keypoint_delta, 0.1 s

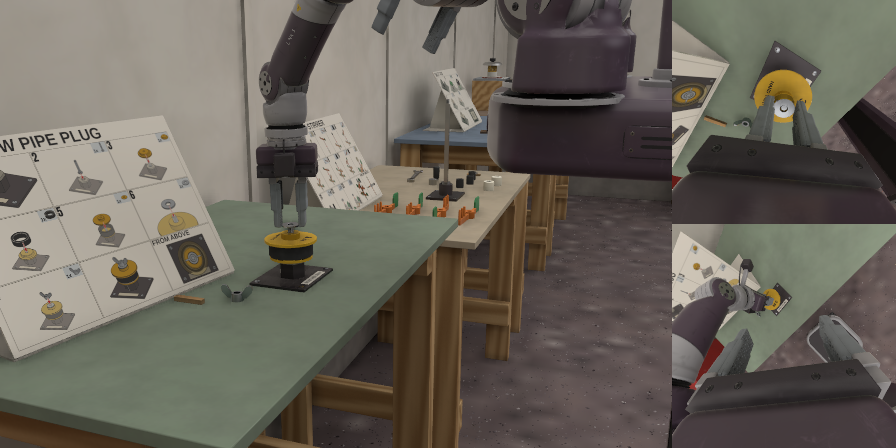R 112 -2 1188, -41 90 14, 82 30 49, 94. L -80 292 1170, 2 100 -1, 100 -2 -6, 29. Base. Camera 395, 0 25 97, 100 1 0

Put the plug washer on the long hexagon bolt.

R500500500499500500499500500 L500509500471501502528499499 B500500500
